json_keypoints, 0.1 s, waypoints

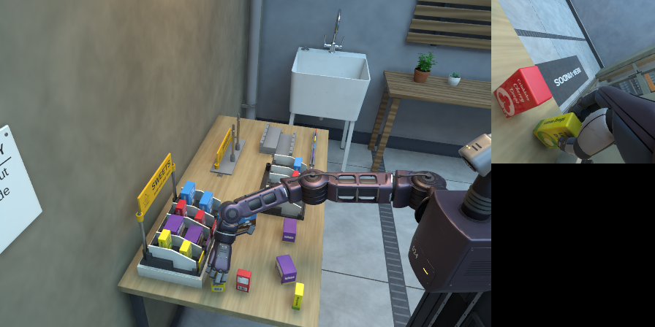R 652 -86 60, 24 -1 -97, 4 100 0, 19, tips 13 22 104, 20 54 105, 5 53 105, -9 34 54, -18 33 49. Base. Camera 634 587 965, -6 -81 -58, -100 4 4
{"arm": {"points": [623.3, -85.9, 176.6, 651.4, -105.9, 60.0, 652.8, -67.0, 60.2], "thumb": [12.7, 21.8, 104.2], "index": [20.1, 53.5, 105.2], "middle": [5.0, 53.2, 105.1], "ring": [-8.6, 34.0, 53.9], "little": [-18.0, 33.1, 48.6]}, "base": [0.0, 0.0, 0.000]}

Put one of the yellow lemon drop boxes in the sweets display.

{"arm": {"points": [624.2, -85.4, 177.2, 651.6, -98.1, 60.4, 652.5, -74.2, 60.5], "thumb": [14.4, 39.5, 98.7], "index": [19.0, 44.9, 102.3], "middle": [5.0, 44.2, 101.1], "ring": [-8.5, 33.9, 51.2], "little": [-17.0, 33.1, 46.6]}, "base": [0.1, 0.5, -0.001]}
